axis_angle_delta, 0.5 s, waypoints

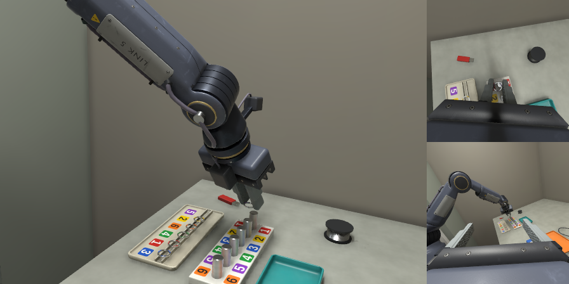R 411 -75 307, 28 96 -7, 93 -29 -24, 110. L 611 434 66, 23 49 -84, 91 -42 0, 19. Camera 717 -185 341, -27 92 -27, 95 29 6

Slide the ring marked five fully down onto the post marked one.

right position: 0.0 0.0 0.0; rotation: 0.04 -0.91 0.42 0.1
left position: 1.0 0.4 -0.7; rotation: -0.31 0.54 0.78 0.7; gripper: 0.0
